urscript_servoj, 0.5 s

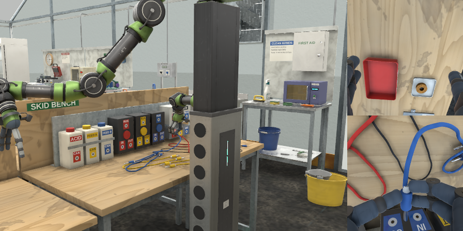R joints 16 -10 97 -25 -71 -103, 421 -325 93, 14 22 -97, -11 97 20, 7, tips 0 -12 127, 12 12 130, -12 14 131. L joints 58 33 61 -36 -113 -67, 317 715 221, 0 0 -100, -100 0 0, 126, tips 0 75 145, 12 -74 147, -12 -74 147. Torso joints 830. Base. Camera -932 1218 546, 65 -74 -16, -75 -66 0
servoj([0.2769, -0.1729, 1.6998, -0.4299, -1.2329, -1.7996]) # right
rq_move(240) # right
set_thumb([0.000, -0.012, 0.127]) # right
set_index([0.012, 0.012, 0.130]) # right
set_middle([-0.012, 0.014, 0.131]) # right
servoj([1.0144, 0.5779, 1.0655, -0.6357, -1.9771, -1.1722]) # left
rq_move(0) # left
set_thumb([0.000, 0.075, 0.145]) # left
set_index([0.012, -0.074, 0.147]) # left
set_middle([-0.012, -0.074, 0.147]) # left
set_torso([0.830])
set_base([0.000, 0.000, 0.0000])

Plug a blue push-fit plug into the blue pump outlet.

servoj([0.2906, -0.0118, 1.3995, -0.4615, -1.0971, -1.7444]) # right
rq_move(255) # right
set_thumb([0.000, 0.002, 0.118]) # right
set_index([0.012, 0.002, 0.124]) # right
set_middle([-0.012, 0.000, 0.123]) # right
servoj([1.0159, 0.5775, 1.0659, -0.6356, -1.9761, -1.1735]) # left
set_base([0.000, 0.000, 0.0002])
